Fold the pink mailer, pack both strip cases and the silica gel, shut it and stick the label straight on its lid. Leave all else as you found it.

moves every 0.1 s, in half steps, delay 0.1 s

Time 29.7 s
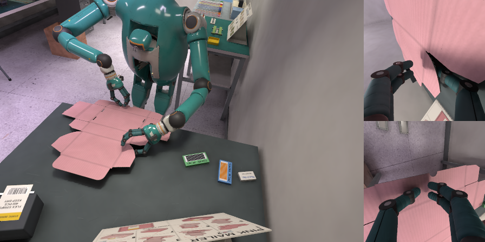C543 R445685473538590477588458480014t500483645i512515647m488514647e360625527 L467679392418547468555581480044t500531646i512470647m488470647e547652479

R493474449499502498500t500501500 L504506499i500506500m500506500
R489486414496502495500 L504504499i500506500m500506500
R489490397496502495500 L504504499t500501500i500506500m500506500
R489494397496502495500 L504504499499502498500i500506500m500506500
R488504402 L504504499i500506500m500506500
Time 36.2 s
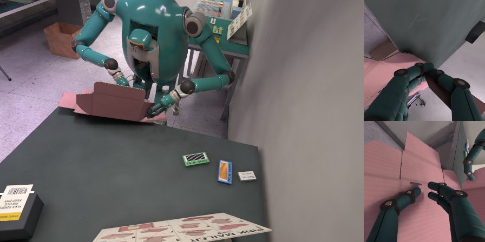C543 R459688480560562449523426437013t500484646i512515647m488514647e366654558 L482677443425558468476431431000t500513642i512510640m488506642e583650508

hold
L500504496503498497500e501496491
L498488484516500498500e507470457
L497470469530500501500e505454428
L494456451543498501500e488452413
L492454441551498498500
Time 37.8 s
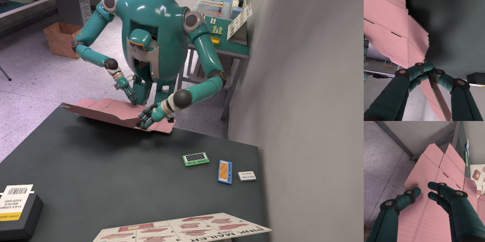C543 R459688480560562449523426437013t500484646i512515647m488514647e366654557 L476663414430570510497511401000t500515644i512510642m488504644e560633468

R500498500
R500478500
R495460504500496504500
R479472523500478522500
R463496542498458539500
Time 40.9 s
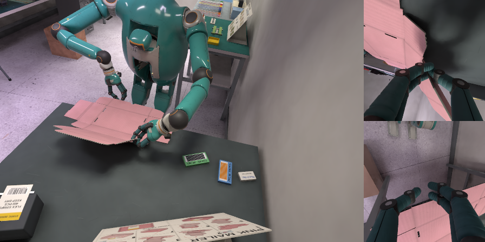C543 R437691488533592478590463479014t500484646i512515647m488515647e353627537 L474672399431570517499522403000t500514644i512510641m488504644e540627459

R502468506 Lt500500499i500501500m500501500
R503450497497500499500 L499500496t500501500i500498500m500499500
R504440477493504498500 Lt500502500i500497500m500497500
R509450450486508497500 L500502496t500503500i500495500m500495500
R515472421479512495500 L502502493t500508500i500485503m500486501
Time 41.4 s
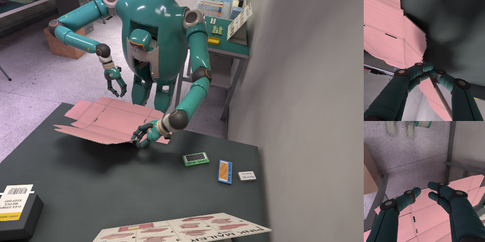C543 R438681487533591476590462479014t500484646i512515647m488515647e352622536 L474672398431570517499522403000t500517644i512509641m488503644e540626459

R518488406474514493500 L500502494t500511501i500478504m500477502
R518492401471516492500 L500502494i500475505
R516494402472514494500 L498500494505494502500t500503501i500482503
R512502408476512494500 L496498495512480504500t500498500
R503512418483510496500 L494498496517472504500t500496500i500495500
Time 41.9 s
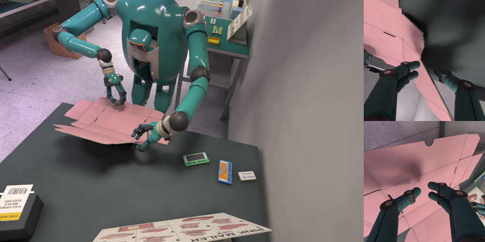C543 R442676462534581452585452478014t500484646i512515647m488515647e359627530 L474672397430570516501524403029t500527645i512483646m488480646e537625458

R492524428 L495498498517468506500i500497500
R487528449 L495498498517468506500t500498500
R491528478498500501500 L495498498517468506500
R499526496 L492496497517468506500
R500524500e503506501 L493498498517468506500
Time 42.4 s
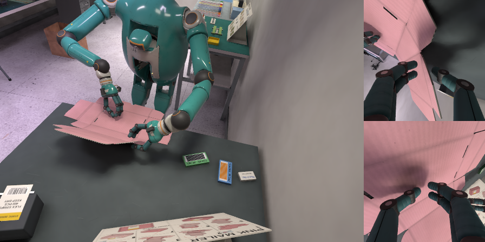C543 R441682446533577445583449478014t500484646i512515647m488515647e364630526 L472671395423564505528541413028t500523645i512478646m488479646e543631462

R501520502 L495498498517468506500
Rt500496501 L494500496518470508500
Rt500493503 L494498496513476506500
Rt500491503
Rt500490504 L500498500501496502500
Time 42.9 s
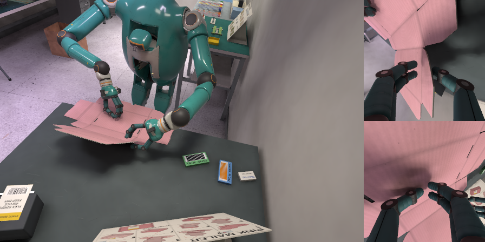C543 R441684446533576444583449479008t500490643i512515647m488515647e364631526 L470671395420560493546554430028t500523645i512478646m488479646e548636466

Rt500489504
Rt500488505
Rt500487505 L499498496500502500500t500496500i500504500m500504500
Rt500486505 L498500494499502498500
Rt500486505 L497500493497502499500t500496500m500504500
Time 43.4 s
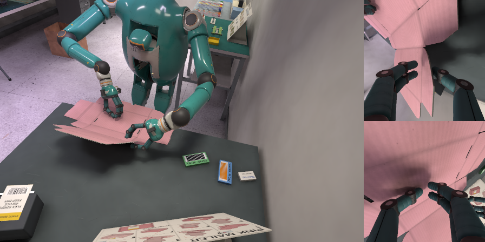C543 R441683446533576444583448479010t500488643i512515647m488515647e364631526 L470671395420560493546554430025t500521645i512480646m488480646e548636466

Rt500485505 L497500493497502499500t500496500i500504500m500504500
Rt500485506 L497500493t500496500i500504500m500504500
Rt500484505 Lt500496500i500504500m500504500
Rt500484505 Lt500496500i500504500m500505500
Rt500483505 Lt500496500i500504500m500504500
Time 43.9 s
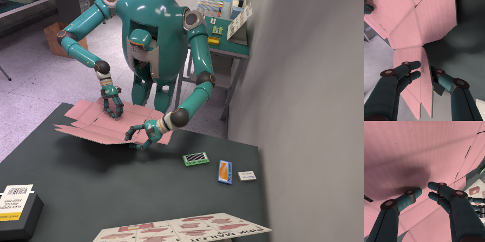C543 R441683446533576444583448479011t500487644i512515647m488515647e364631526 L469671394421560494546553429013t500515645i512485646m488486646e547635465

Lt500496500i500504500m500505500
Rt500482505 Lt500496500i500504500m500505500
Lt500496500i500504500m500505500
Rt500482505 Lt500496500i500504500m500502500
Rt500481505 Lt500501500i500504500m500499500
Li500504500m500500499
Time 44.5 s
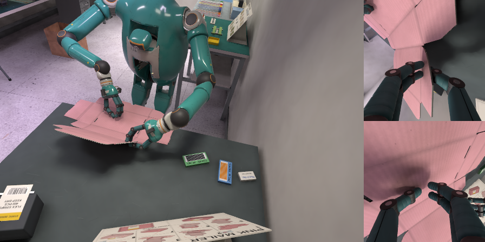C543 R441683446533576444583448479012t500486645i512515647m488515647e364631526 L469671394421560493546553429002t500510646i512492646m488491647e547635465

Lt500492497i500504499m500507498
Lt500479490i500512494m500516493
Lt500470482i500520489m500523489
Lt500470480i500522486m500524486
Li500523487m500524487
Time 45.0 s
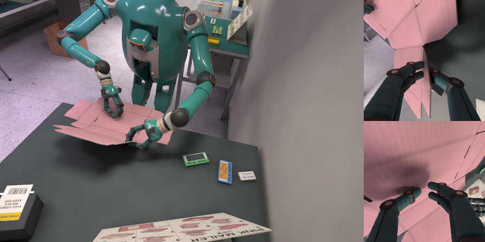C543 R441683446533576444583448479013t500485645i512515647m488515647e364631526 L469671394421560494546553429000t500508645i512493646m488493646e547635465

L500500496t500471481
Lm500524487
Li500523487
hold
Rt500482504
L501496497500502500500
L501484508495508498500
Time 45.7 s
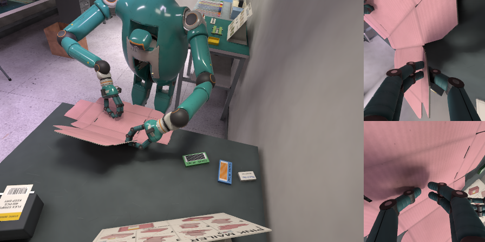C543 R442683446533576444583448479013t500485645i512515647m488515647e364631526 L469671394420560494546553429000t500508645i512493646m488494646e546635465

Rt500483504 L501468519487516494500e523484498
L505462530482526492500
L510462537477536490500
L514468542470544490500
Rt500484505 L515468546466548489500
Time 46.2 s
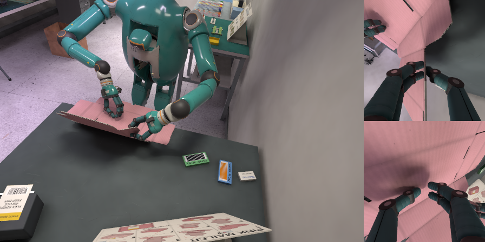C543 R442683446533576444583448479014t500485644i512515647m488515647e364631526 L471663401424565501531538413000t500507645i512493646m488495645e551632465

L518476547462554491500t500472482i500525485m500522488
Rt500484505 L516484547457558493500
L515494546452558499500
L513498546452552503500m500520490
Rt500484505 L513504551459534505500
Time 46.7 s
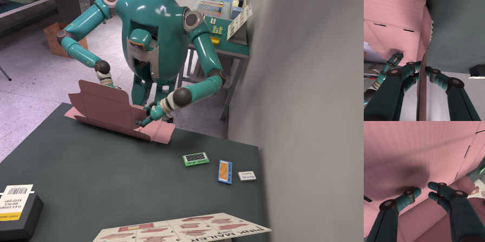C543 R442683446533576444583448479013t500485645i512515647m488515647e364631526 L475659413429570510484499401000t500508645i512492647m488496645e558631466

L511508551468516506500
L510512548474506506500
L507512540480502503500
L506512532486502503500t500473483i500526484m500521489
L504512522490500502500
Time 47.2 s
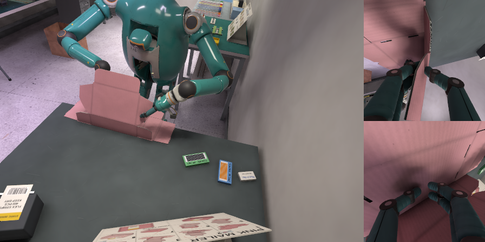C543 R442683446533576444583448479013t500485645i512515647m488515647e364631526 L478661425426567500474471408000t500507644i512492647m488494646e571636477

L500508511496500500500
Rt500484504 L499506503499500498500
L497504499
Li500527483m500523488
Rt500484505 L499504503
R498518501498500501500 L501508515501496497500
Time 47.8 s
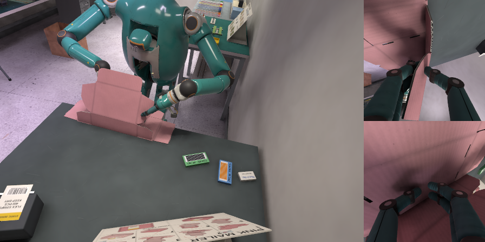C543 R442683446533576444583448479013t500485644i512515647m488515647e364631526 L479661427425566497474466410000t500507644i512492647m488494646e574638481

R498518501496500501500 L506512526e522500519
R498518501494502502500 L507516529499496498500e523500521
R497518499494504502500 L505516524497498499500
R496518500494506502500 L503516518497498499500
R496516501 L502516512497498499500t500474484
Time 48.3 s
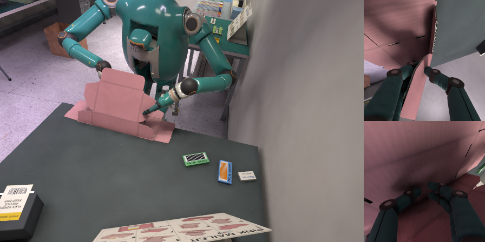C543 R442683446532574441583448481013t500485644i512515647m488515647e364633528 L480663432425565495475464410000t500507644i512493647m488494646e578639486

R499500513 L501514508
R499484530503504497500 L500512504500498496500
R502480557513512478500t500488503 L500512504500498496500
R506482579525522454500t500494501 L500514506499498496500
R508484589531528441500t500503499 L502518510495498498500
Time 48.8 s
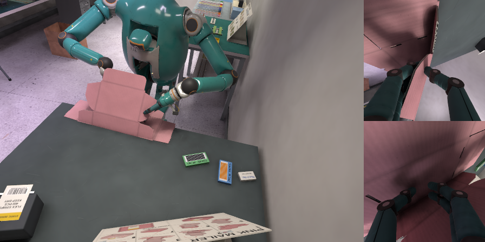C543 R442680453533573440579444475026t500472649i512515647m488515647e362635532 L481665435424564491476459412000t500507644i512493647m488493646e580640488

R510484588532530438500t500510497 L503522514489498498500
R510486588531530441500t500511497 L503530518483498496500t500475485i500527482m500524487
R513492585530528444500t500508498 L504536522479498495500
R526514563522518462500 L505540524477498496500
R539538534510508481500t500502499 L504542522479498495500
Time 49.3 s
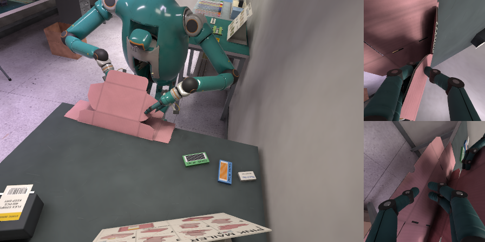C543 R445676474554566447536426444017t500481646i512515647m488515647e356643556 L481667438423562483476448418000t500507644i512493647m488494646e584642496

R546548515 L503540514483496494500
R546546502 L502536510486496492500
R541534491 L501534508493496492500
R535524480 L500530506499494492500e500504504
R521512483 L501526502503494492500e499500496
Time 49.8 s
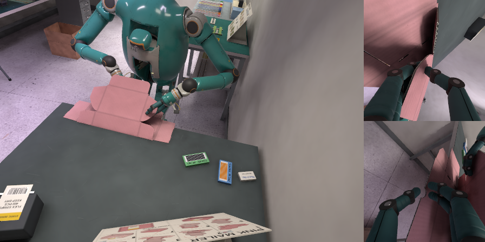C543 R457685481559562448522426436014t500484645i512515647m488515647e365654559 L482673443423556470476431432000t500508644i512494646m488494646e587645505

hold
hold
L500520496510496492500
L499502485523496493500e494482462
L495482470536496495500e488466434
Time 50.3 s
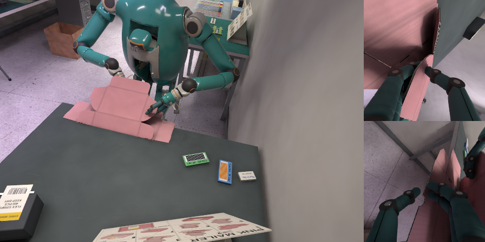C543 R459687479559562448522426437014t500484645i512515647m488515647e368655557 L482673443423556469476429433000t500508644i512495646m488494646e587644505

L492464450547496495500
L488454434554496495500
L485456420557494491500e432476400
L482462415555494488500e417476399
L481472415551494487500t500475487i500527482
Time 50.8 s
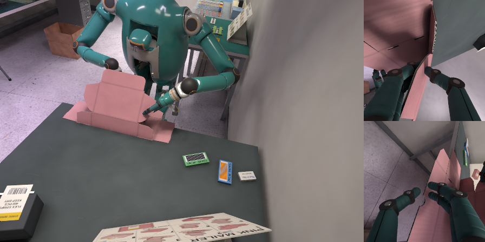C543 R459687479559562448522426437014t500484645i512515647m488515647e368655557 L480663431424565492475461411000t500507644i512494646m488494646e579636484

R500500500 L481482422546490487500
L483494438547474489500
L487502454546460491500
L493504475529470493500
hold
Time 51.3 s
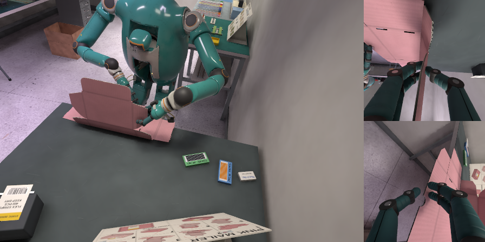C543 R459687478559562448522426437014t500484645i512515647m488515647e368656557 L476659414429570511486501401000t500508645i512494646m488495646e560629466

L500502500502496499500
Rm500499500 L500504500
L500504500499500498500
hold
hold
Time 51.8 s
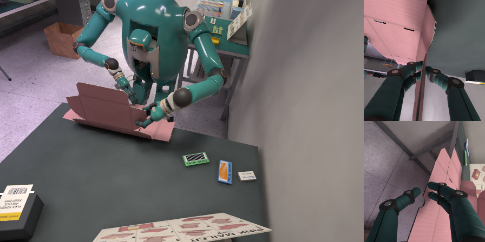C543 R459687479559562448522426437014t500484645i512515647m488515647e368656557 L475659412430570510496511401000t500508645i512494646m488495646e559629466

hold
L499502503
hold
Lt500474485i500527481
L501502502
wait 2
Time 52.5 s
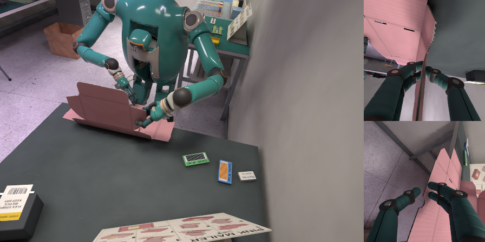C543 R459687479559562448522426437014t500484645i512515647m488515647e368656557 L475659412430570510496510401000t500508645i512494646m488495646e560629466

hold
Rt500492500i500509500m500510500 Lt500486494i500515492m500512495
Rt500491500m500509500 Lt500501500i500501500m500501500
Lt500502500i500499500m500499500
Lt500502500i500498500m500497500
Lt500503499i500497499m500496499
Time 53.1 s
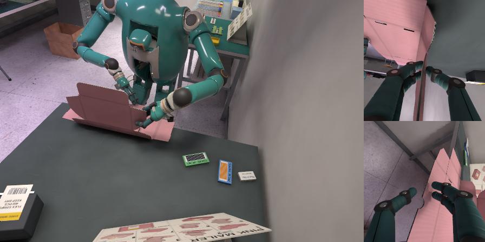C543 R459687479559562449522426437031t500475645i512523647m488523647e368656557 L475659412430571510496510401001t500511646i512492647m488493646e560629466

Lt500507500i500491500m500491500
Lt500517500i500483500m500483500
Lt500522500i500477500m500477500
Lt500525500i500474500m500473500
Lt500526500i500473500m500472500
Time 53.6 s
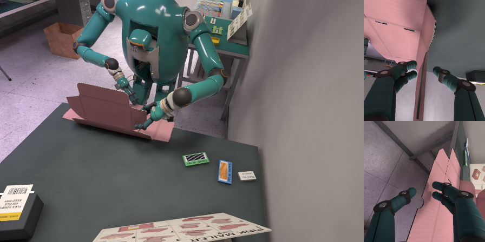C543 R459687479559562449522426437032t500475645i512524647m488524647e368656557 L475659412430571510496510401040t500530645i512473647m488473646e560629466

Lt500519500i500479500m500479500
hold
hold
hold
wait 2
L504502499
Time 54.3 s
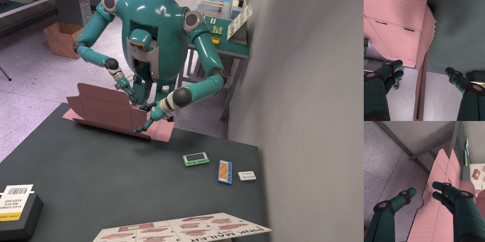C543 R459687479559562449522426437032t500475645i512524647m488524647e368656557 L475659412430571510496510401087t500553646i512448647m488449646e560629466

L514502497
L523508498499494498500
L524522502500482494500
L523532504498474490500
L523536504498472488500
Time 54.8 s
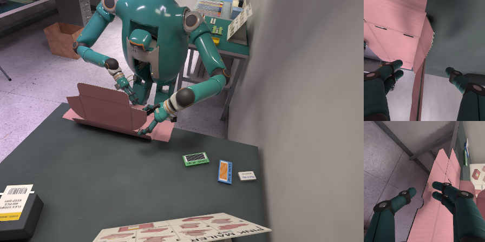C543 R459687479559562449522426437032t500475645i512524647m488524647e368656557 L479663412432573504505510401087t500553646i512448647m488449646e563629468

L513538506499466485500
L502540510500458483500
L489542515498452479500
L481544518498448477500
L477542517497452482500
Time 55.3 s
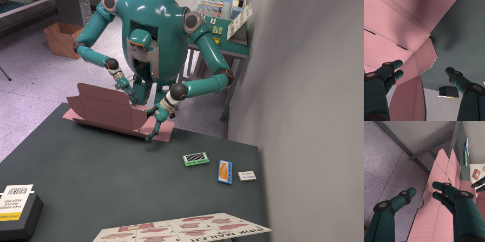C543 R459687479559562449522426437032t500475645i512524647m488524647e368656557 L481674414448583480542504409087t500553646i512448647m488449646e569631473

L472536515497464486500
R500500496 L468530517499478492500
R501500487500498500500 L464526518
R501498480 L471524513
R500498478500496500500 L483522506
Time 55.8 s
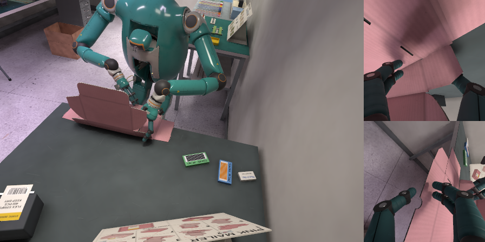C543 R459687477560562449523426437032t500475645i512524647m488524647e368655556 L473682418461586468561499421088t500553645i512448647m488449646e562637472

R500500478 L493520505
R500500478500496500500 L497520503
R501500485 L499520503
hold
Rt500501500
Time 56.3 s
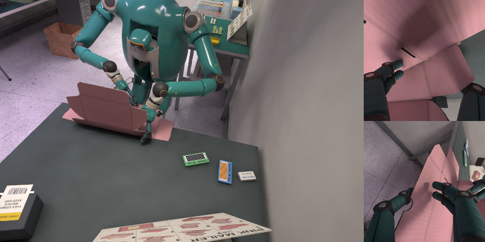C543 R460687472561562451525426437032t500474645i512524647m488524647e367653550 L471685419460586469561500421088t500553645i512449646m488449646e560639473

L501518502i500498501
Li500497501
hold
R499498496
Li500496502
R499498496
Li500495502
hold
L501518502496498495500
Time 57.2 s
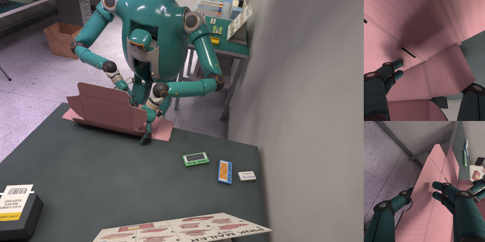C543 R460687472561562451525426437032t500475645i512524647m488524647e367653550 L471685419459586470561501421087t500553645i512450647m488449646e560639473

R499496498 Li500494501
R494486502505502502500 Li500494501
R491474504510506505500
R492464497516514509500 Li500493501
R497462486521522511500
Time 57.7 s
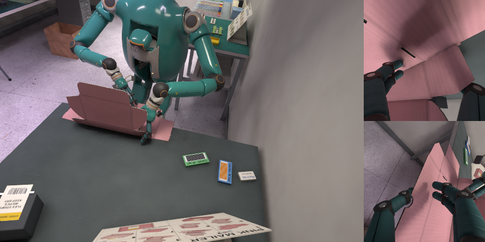C543 R459684473559565452524429434033t500474646i512524647m488524647e367652549 L471685419460586469561501421087t500553645i512449647m488449646e560639473

R498458477528526511500t500502500
R495460470531530509500t500504500
R493462458536534510500 Li500493500
R490466446540538508500t500507499 Li500492500
R487474439540538504500t500508498e542460420 Lt500501500
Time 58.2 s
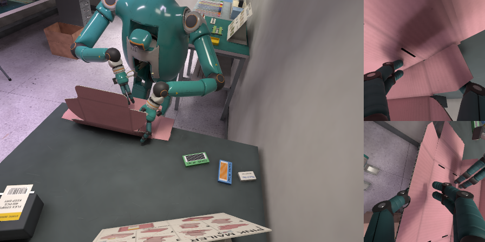C543 R456674467539583461509454412037t500470647i512524647m488524647e374649534 L471684419459586469561501421087t500553645i512449647m488449646e560639473

R487484439537536501500t500509498
R485492439525530499500t500510498 Li500492500
R489500444515522499500t500510498
R489508449506516500500t500511497
R489514453504514500500
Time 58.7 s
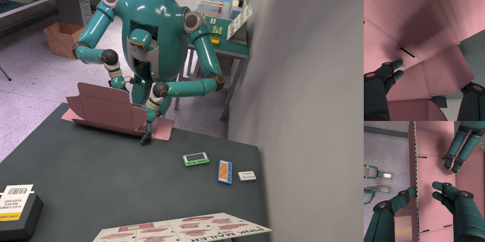C543 R453672453530592474485477404034t500473646i512524647m488524647e384641519 L471685418460586469562500421089t500554645i512448646m488449646e560639473

R490520463504512499500t500510497 Lt500499500
R493520471502510499500
R494520479500508500500
R494518485 Li500492501
R495516487500502500500t500507498
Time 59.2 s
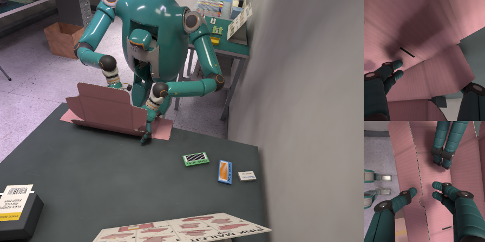C543 R451676446528592474476481405031t500476645i512524647m488524647e387640516 L471685418460586468562500422088t500554645i512449646m488449646e560639473

Rt500507499 Li500491500
hold
Rt500507499 Li500490500
Rt500507499
hold
Li500490499
Li500489499
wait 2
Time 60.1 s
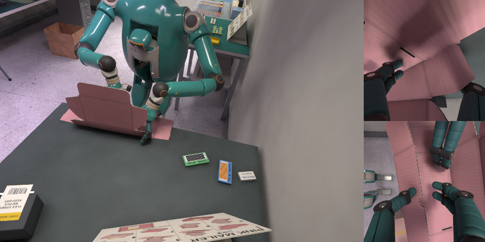C543 R451676446529593475476482405032t500475645i512524647m488524647e388640515 L471685419460586468562500422088t500553645i512449647m488449646e560639473

R501492515493492503500t500497500i500509500m500509500 L504516509493490488500
R508470538490484502500t500486501i500517500m500517500 L506512515488478479500
R507462547490484502500t500473500i500524500m500524500 L506510517484470476500
R500464545494488500500t500471499m500519500 L505510519483470477500
R487464544496492500500t500478498 L505512519483470479500
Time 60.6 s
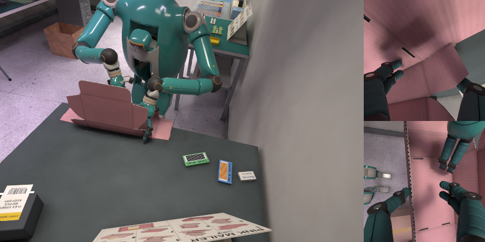C543 R453669453530592473486476404069t500457646i512543647m488543647e384640517 L473683420475586456573487433089t500553645i512447646m488449646e557641472

R470464544498494501500t500494499 L505512518483470479500
R446472550498496501500t500503501 L503512518484468476500
R427486560494496502500 L502512516484470476500
R420508565487496505500 L502516512489482483500
R421526569481496507500 L504518505i500491500
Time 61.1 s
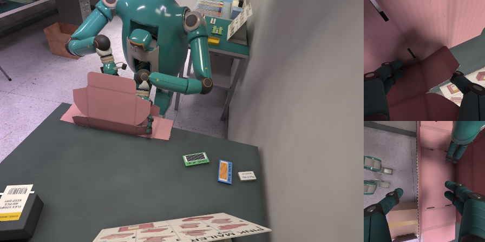C543 R442662466530591470490472405085t500447645i512549647m488550647e372640527 L473681423499582443584470455089t500553645i512448646m488449646e546644471

R423536568478496510500t500501500
R423536568476494511500 Lt500499500
R423536568476494509500
R426538565476494509500
R441544548479496508500
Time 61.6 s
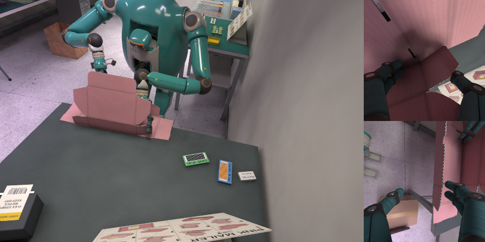C543 R421670484524585453497452412084t500449646i512549647m488550647e354642560 L473680424501581441585468458088t500553645i512448646m488449646e545645471

R461548526481498505500
R479556502484502502500 L504520500500498494500
R492564486485502499500
R498566479484502498500
R499560481484504498500
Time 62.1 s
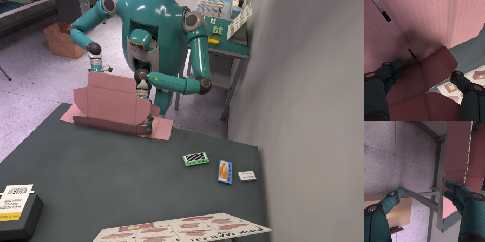C543 R411685488522575437499436423084t500449646i512549647m488550647e353643584 L473680424502581441585468458088t500553645i512448646m488449646e545645471

R500538489
hold
R499502498500500500500
hold
Lt500499501
hold
hold
R499502498 Lt500498500
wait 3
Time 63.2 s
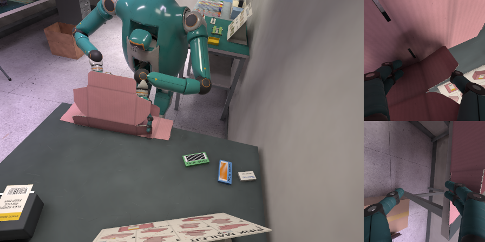C543 R411692486522571433498432427084t500449646i512549647m488550647e357648588 L473680424502581441585468458088t500553646i512448646m488449646e545645471

R487502473499496498500t500508500i500492500m500492500
R478502448500490496500t500512500i500489500m500489500
R480500441499488487500i500489500m500489500e467464446
R488498447499488481500t500507500i500488500m500488500 Lt500499499
R499494451502492478500t500505500i500489500m500489500
